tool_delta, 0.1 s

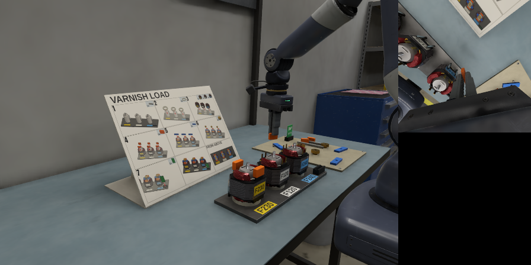R 243 210 848, 0 100 0, -36 0 93, 7. Base. Camera 331, 0 25 97, 100 0 0

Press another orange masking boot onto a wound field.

R539465488500500485493 B500500500
